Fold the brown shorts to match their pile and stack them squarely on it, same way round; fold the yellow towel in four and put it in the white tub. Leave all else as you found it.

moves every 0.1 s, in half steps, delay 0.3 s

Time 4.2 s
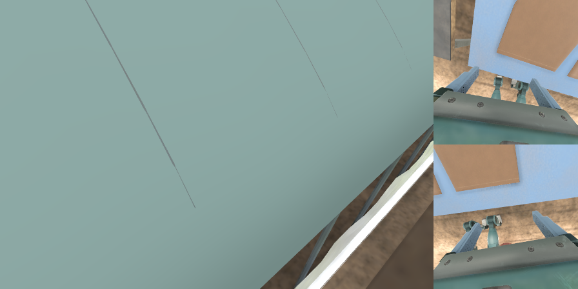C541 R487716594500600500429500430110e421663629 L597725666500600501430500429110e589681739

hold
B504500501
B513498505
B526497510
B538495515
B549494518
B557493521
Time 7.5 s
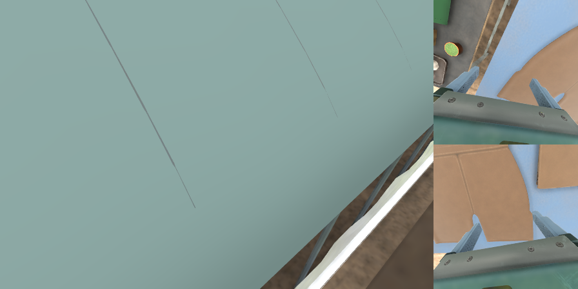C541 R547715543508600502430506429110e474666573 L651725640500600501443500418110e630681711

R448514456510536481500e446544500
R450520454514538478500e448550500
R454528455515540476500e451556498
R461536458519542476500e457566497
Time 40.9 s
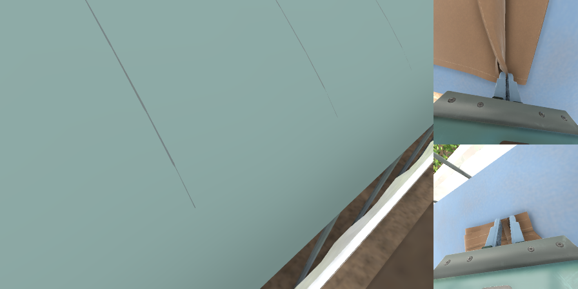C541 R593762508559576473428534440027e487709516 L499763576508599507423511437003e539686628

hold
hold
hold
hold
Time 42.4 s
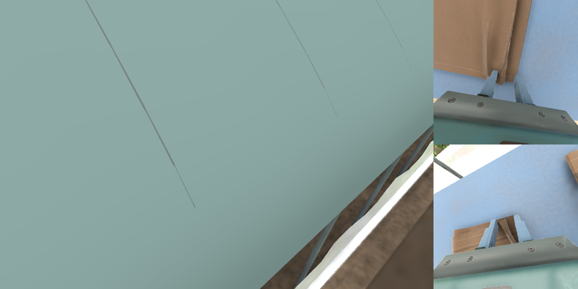C541 R586763502550579465425519437036e485707515 L492764570498600498423497436035e539688627

R475464489503500506500 L493466493495500507500
R477460493503500506500 L498460496497500504500
R475458497505500507500 L504458500
R472460499507498509500 L508460503
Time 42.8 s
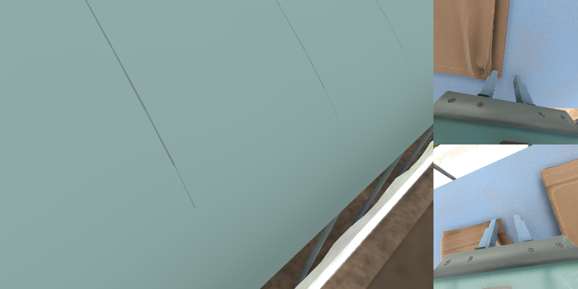C541 R579758498545581464424514437036e480703513 L488759566489599491424486437035e540689628

R470462502507498509500 L513462505
R468464502507500509500 L517462506
R468462504505500509500 L519462508e510478519
R468464506505498509500 L521464510
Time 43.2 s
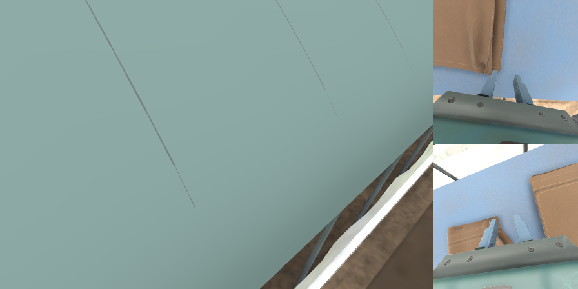C541 R573749497541585467424512436036e476699511 L489751567488599490424485437035e542686630

R470466506505498507500 L519468508
R474472505505500507500 L517472508
R482478504 L513478507
R488486501502500504500 L509484505
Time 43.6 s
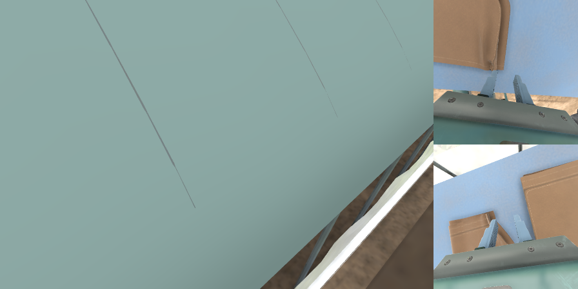C541 R567742498536589471424510436036e472696510 L494743568488599490424484437035e544682634

R494494499
R498498500
hold
L500500500
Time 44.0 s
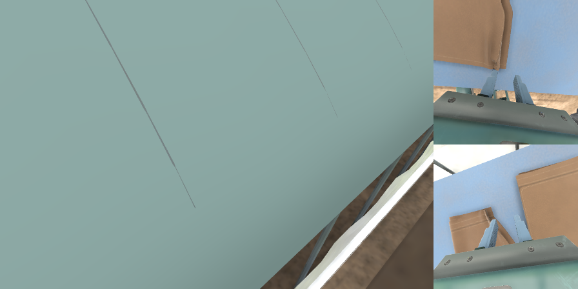C541 R564738499533590473423509436036e471695510 L496739569488599490424484437035e545681636

R502500500498500500476 L500500500500500500476
R506500501 L502504502
R515502504498500500500 L505508505502500500500
R523506509496500498500 L507512511502500498500
R531508510496500498500 L510514513503500496500
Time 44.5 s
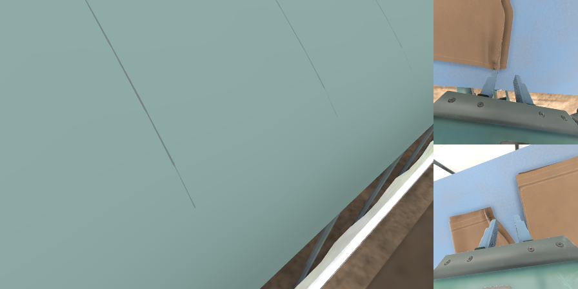C541 R564738499533590472423508436030e471695510 L496739569488599490424485437029e545681636

R534508512494500499500e530494515 L510514515
R534508512494500499500 L510516515503500496500
R534508512494500499500 L510516515503500496500
R532510512496500498500 L510516513503500496500
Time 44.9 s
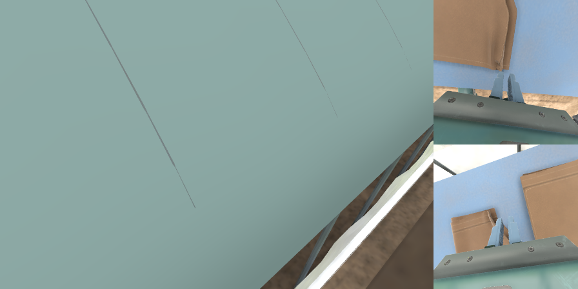C541 R569739501533589470423507436012e477694512 L497742572490599492424487437011e546681637

R531510510494500499500 L510516513503500496500
R534510512494500499500 L510516513503500496500
R534510512494500499500 L512518513503500496500
R531512510494502499500 L512518515503500496500
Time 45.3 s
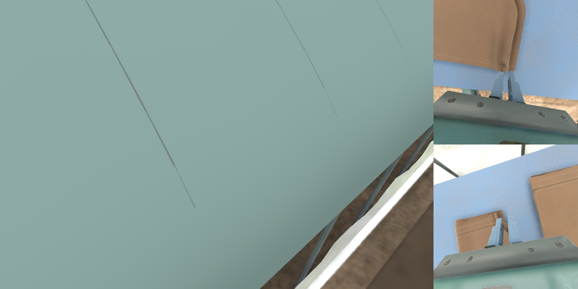C541 R576741503534588466423505436012e483695516 L499746575493600494423491437011e547682638

R529514511492502499500 L510518513503500496500
R529514511492500497500 L507520511503500496500e498496500
R529516511492500497500 L507522511505500495500
R527520511494500499500 L507522511505500495500
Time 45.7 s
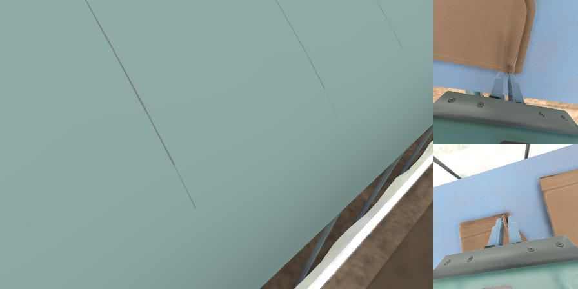C541 R583744506534586462423503436012e490696520 L502749578496600497423495436011e548682638

R525524511 L507522509
R525526509498500500500 L507522505500500498500
R523526509 L506522503
R520528512 L505522505
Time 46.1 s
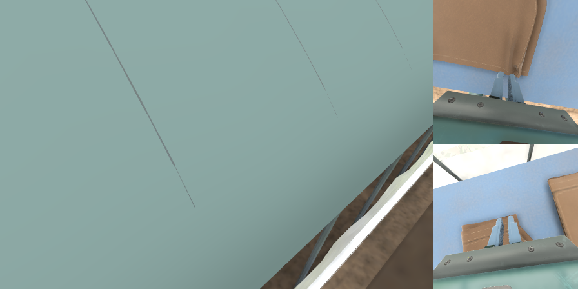C541 R589748508535583457423500436012e496698524 L503754580500600500423500436011e548683638

R517530510 L505520505
R517532508e516512516 L504520503
R517532508e518510518 L502520504
R515532506 L500522502
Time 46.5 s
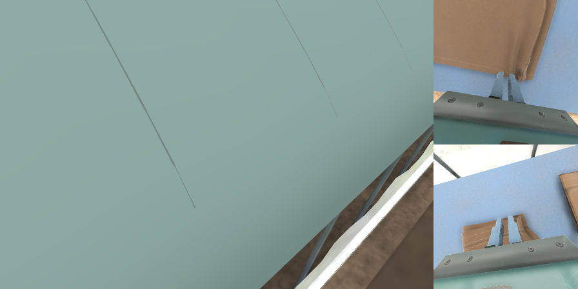C541 R594753510535583457423500436012e500702528 L504759581500600500423500436011e549685638

R508534501 L498524500
R501532494 L493524495
R491522489 L484518488
R482514484 L476510481498500502500
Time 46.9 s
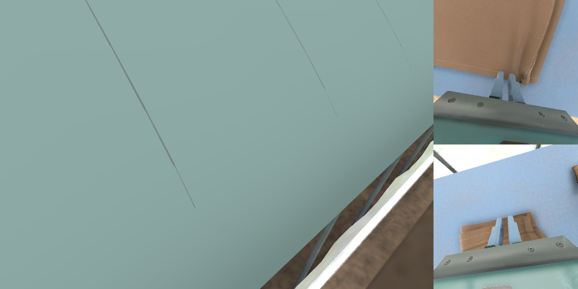C541 R597761512535583457423500436012e504705531 L505763582500600500423500436011e549687638

R475506479 L471504479497500504500
R473502477 L471502477497500504500
R471498475 L471500477497500504500
R471500475 L471500477497500504500e482500482
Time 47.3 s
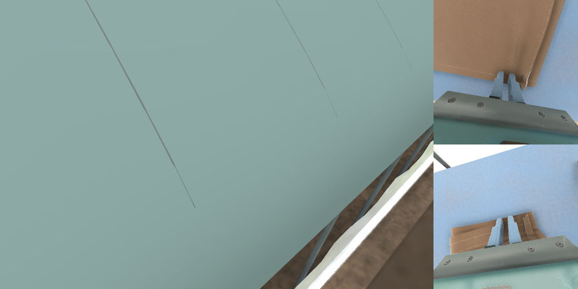C541 R595765509535583457423500436011e501706528 L501767579499600499423499436011e547689634

R471500477 L473500477495500505500
R473500477 L473500477495500505500
R473500475 L471500477495500507500
R471500475 L471498477495500509500
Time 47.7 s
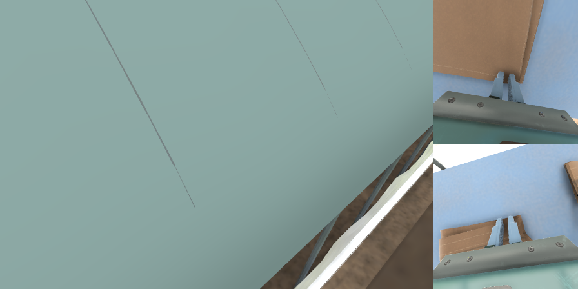C541 R589765504536583457423500436011e495706522 L495767574496600497423495436011e543690630

R471500477 L473498477493500509500
R473498479e472490483 L475496479491500509500
R478486484 L482486482493500507500
R482474488 L488474485497500504500
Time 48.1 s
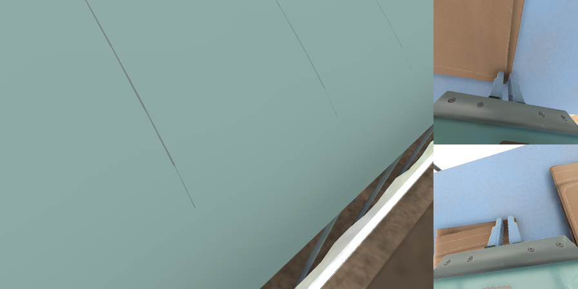C541 R583765499536583457423500436012e489705518 L489766569491599493424488437011e541693627

R487468493502500502500 L495470491498500502500
R487466495504500503500 L500470496498500502500
R486466502507500505500 L508468501
R485468506509500507500 L514468502502500500500
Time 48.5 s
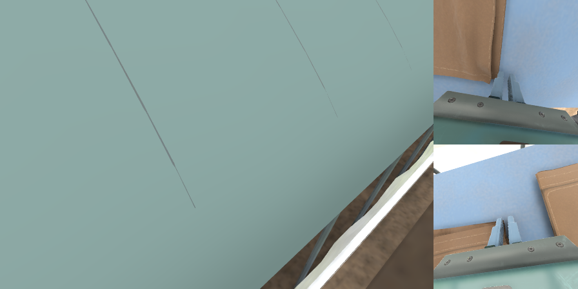C541 R578761496535583457423500436012e484702515 L485763565486598489424482437011e541692627

R485468508509500509500 L519470504502500498500
R485470508509500509500 L521470506
R485470510509500507500 L521470508
R485470510509500505500 L521470506502500500500e505480511
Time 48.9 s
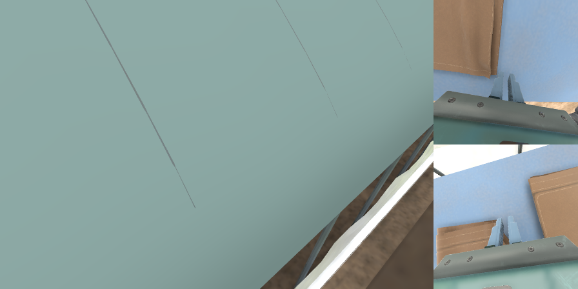C541 R575754496532587462423500436012e483699515 L487756565486598489424482437011e542690629

R485470510507500505500 L519470506502500498500
R487470510505500505500 L521472506502500498500
R489474509505500505500 L519474508
R489478507504500503500 L517476506
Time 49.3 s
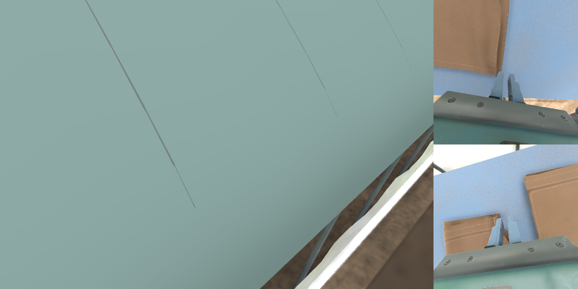C541 R572747498528590467423500436012e482696514 L492749567487599489424483437011e544686632

R491482505504500503500 L513482505
R494488503 L508490501
R498494502 L504496500
L502498500
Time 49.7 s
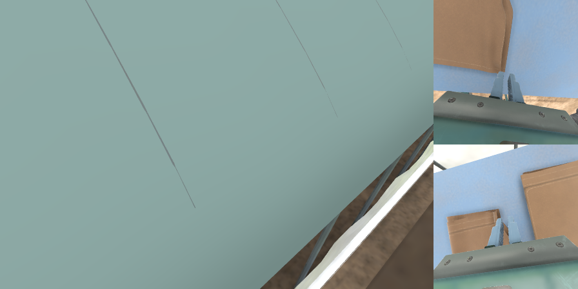C541 R569742500525592470423500436012e481694514 L496744568488599490424484437011e545684635

R500500500
hold
hold
hold
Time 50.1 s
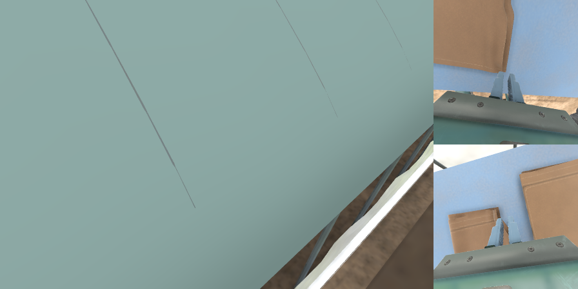C541 R569741500524593471423500436012e481694514 L496743568488599490424484437011e546684635

R493502507500492500540e489494495 L512502503500508498540
R486504514500484502540 L527504505500516498540
R476506521500476504540 L545506507502526496540
R471508528500468504500 L557508507502532496532
R467510530500464504500 L561508507500536496500
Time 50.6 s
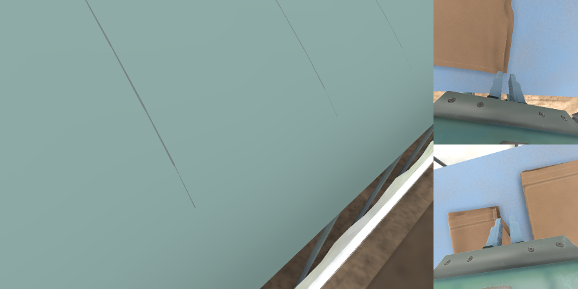C541 R567741502525593472427499432025e479693513 L499743569488599490420485441024e547685636

R467510530500464504500 L561508507500536496500
R467510530501464506500 L563508509500536496500
R467510530501464506500 L563508509499536494500
R468510532503464506500 L563508509499536494500
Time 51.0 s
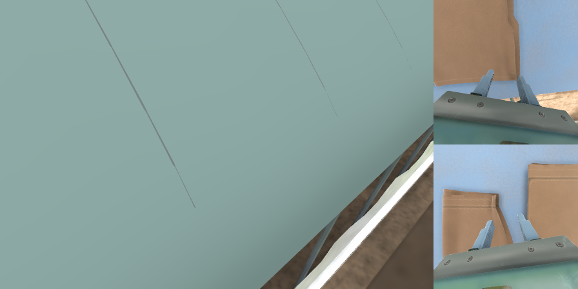C541 R561743508528594479446497416056e471695510 L512745570488599493408487463056e552689640

R468510532502464504500e467502492 L561508507499536494500e514506516
R465510530500464504500 L561508509502536496500e512506517
R465508530501464506500 L561506509502536496500e512510517
R465510530501464506500 L561508509500536496500e512510515
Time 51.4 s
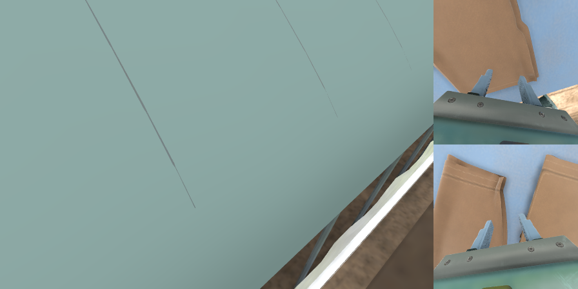C541 R554745515530595488471497404056e464696507 L525747572490599495401490489056e556692645

R467510530500464504500 L561508507500536496500
R465510530500464504500 L561506507499536494500
R465510530501464506500 L563508509499536494500
R466510532501464506500 L563508509500536496500
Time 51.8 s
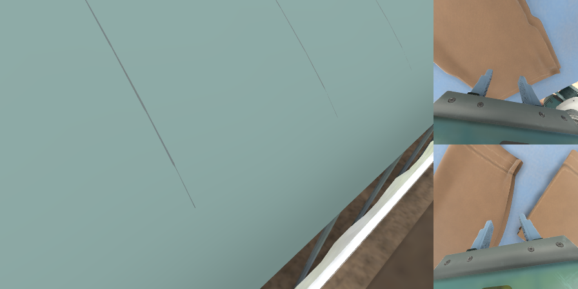C541 R546747521529596496498496400056e457698506 L538748574492600498402492516056e558694648

R465510530500464504500 L563508509500536496500
R465510530500464504500 L561506507499536494500
R465510530501464506500 L561508507501536494500
R465510530501464506500 L561508507502536496500
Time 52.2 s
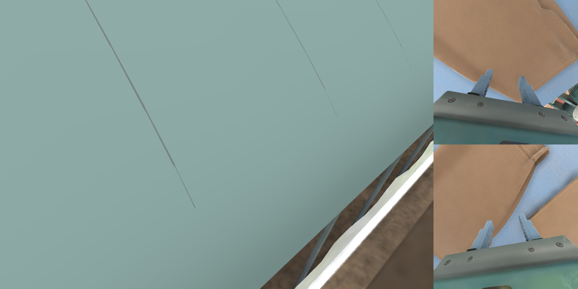C541 R539749528526597503525497403056e453700505 L552750575495600499409495542056e560696650

R463508529501466506500 L561508507500536496500
R467508526500468504500 L555506508500532496500
R473508523500472504500e490498499 L547506506500528496500e500496504
R480506518500480504500e492496501 L537506504500522496500e500494504
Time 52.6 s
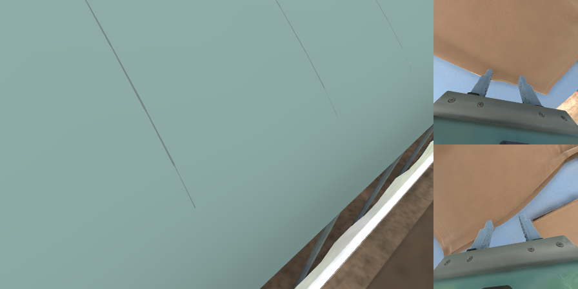C541 R531751534520597510549498413056e449701504 L565751577498600500424498564056e561698651

R486502514500486502500 L527502503500516498500e500500502
R493502507
L502500500
L500502500500500498500
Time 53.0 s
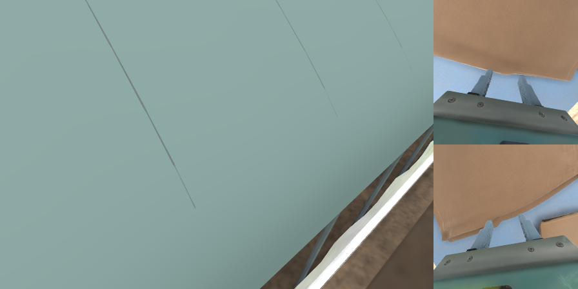C541 R526752538516598513563500422056e447701504 L573753578500600500435500576056e561698652

L500500500
hold
hold
hold
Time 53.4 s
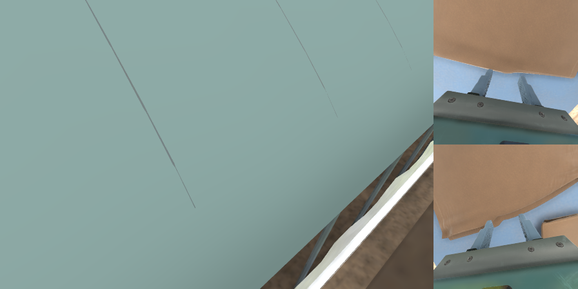C541 R526753538516598513564500423056e447701504 L574753578500600500436500577056e561698652

R500500502500498500500 L500500502
R504500503 L503500506 B500499499
R507500507 L507500509500498500500 B500498497
R511500511500498500500 L510500513 B499496495
R514500514 L510500517500498500500 B499495494
R516500518500498500500 L513500523500496500500 B499494493
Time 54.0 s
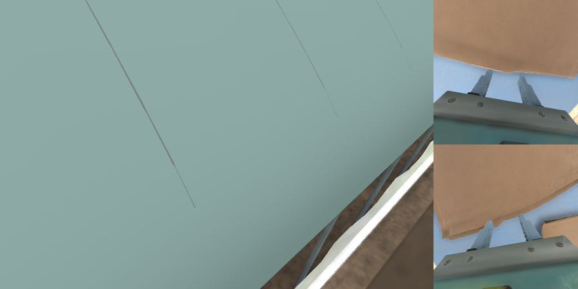C541 R526753539516598513564500423056e447701504 L574752578500600500436500577056e562698652

R520500520500496500500 L517500526 B499493491
R525500523500496500500 L520500532500496500500 B499492490
R527498527500496500500 L518500534500496500500 B498491488
R530500531500494500500 L523500540500494500500 B498490487
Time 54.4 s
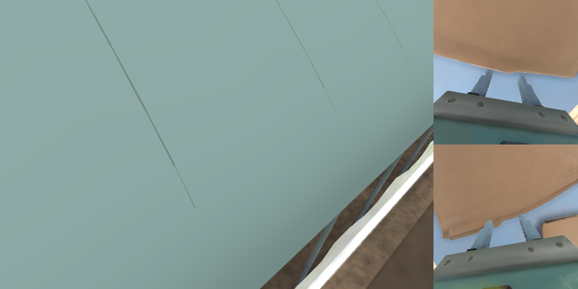C541 R526753539516598513564500423056e448700503 L574753578500600500436500577056e563699652

R532500532500494500500 L525500543500494500500 B498489486
R535500536500494500500 L528500545500494500500 B498488485
R539500538500494500500 L528500549500494500500e513494545 B497487484
R539500542500492498500 L530500553500492500500e513494545 B497486483
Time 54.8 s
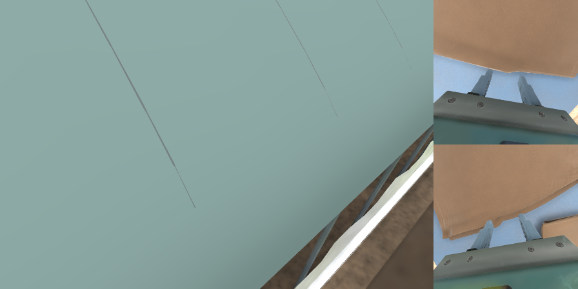C541 R526752539516598513564500423056e449699501 L574752578501600500436501577056e564699653

R541500543502492498500 L533500555500492500500e512496551 B497486482
R543500543502492500500e554488518 L533500557500492500500 B498485481
R546500545500492500500 L535498558500492500500 B498484480
R546498547500492500500 L535498560502492500500 B497484480
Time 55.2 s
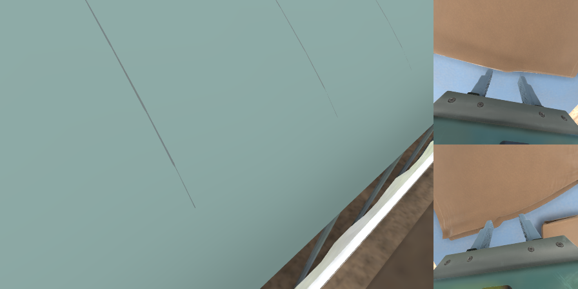C541 R526753539516598513564500423056e450698499 L574753579500600500436501577056e564698653

R546500549500492500500 L536500562502492500500 B496484480
R548500551500492500500 L536500564500492500500 B497484479
R548500551500492498500 L538500566500492500500 B497483479
R548500551500492500500 L538502564500492500500 B497483479
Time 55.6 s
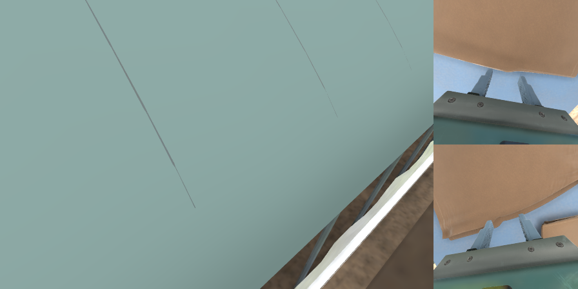C541 R527753539515598513564500423056e451696498 L574752579501600500436500577056e563699653

R548500551500492500500e558494533 L536500564500492500500e503498558 B497483479
R548500551500492500500e556494534 L538500566500492500500e501496556 B497483478
R548500549500492498500e554498534 L538500564502492500500e499500557 B497483479
R548500549500490498500e553502536 L536500562502492500500e500502552 B496483479
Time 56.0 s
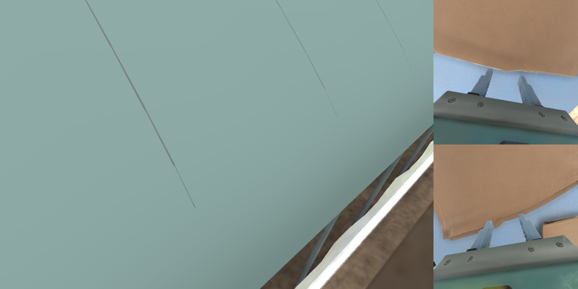C541 R527753539515598513564500423056e451696498 L574753579500600499436501577056e561699653

R548500549500490500500e551502536 L536500562500490500500 B497484480
R544498547500492500500e549502537 L533500560500492500500 B497485480
R544500545500494500500e547502537 L535500558500492500500 B497485481
R541500543500494500500e545504537 L533500557500492500500 B497485482
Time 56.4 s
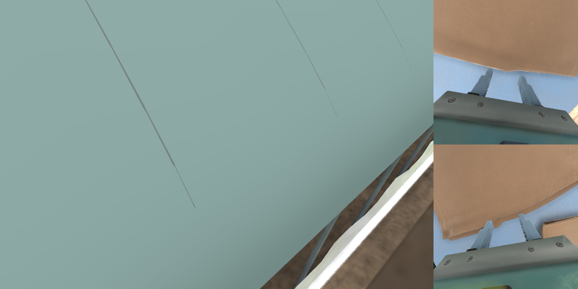C541 R527753539516598513564500424056e450696501 L574753579500600500436500577056e558700652

R539500542500492498500e540502535 L530498553500492500500 B498486483
R539500540500492498500 L528500549502494500500 B498487483
R537500536500494500500 L528500547500494500500 B498488484
R532500534500496500500 L526500545500494500500 B497488485
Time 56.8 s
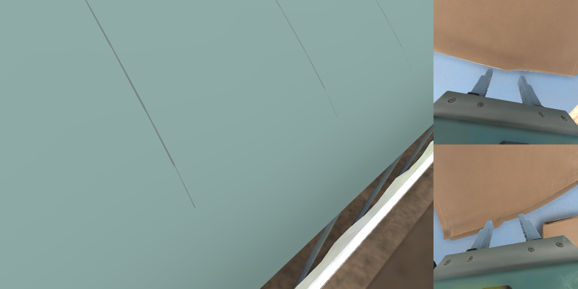C541 R527753539516598513564500423056e449697504 L574753579500600500436501576056e554701651

R530500533500494500500 L523500542500494500500 B498489487
R528500529 L521500538 B498490488
R527500525500496500500 L520502534500496500500 B499491489
R523500521500496498500 L517502528500496500500 B499492490
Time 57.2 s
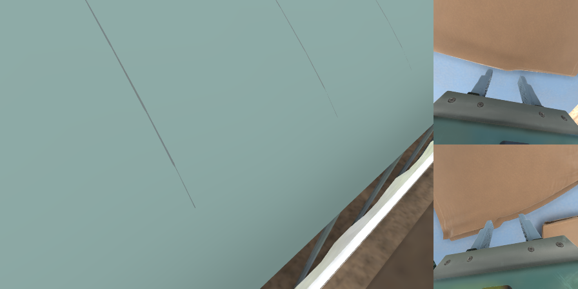C541 R527752539516598513564500423056e447698507 L574752579500600500436500577056e551702650

R518500518 L513500523502496500500 B499494492
R516500514500498500500 L511500521 B499495493
R512500513 L510500517500498500500 B499496495
R507500509500498500500 L507500509 B499497496
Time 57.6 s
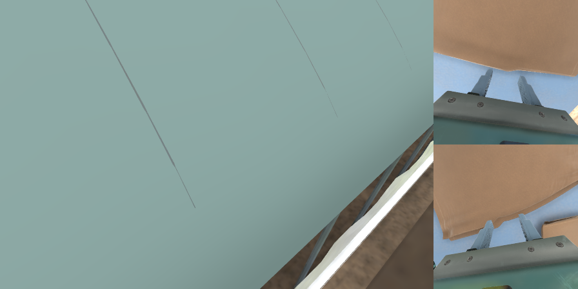C541 R527753539516598513564500423056e446699510 L574753579500600500436500577056e548703649

R504500503 L503500506
hold
hold
R500500502
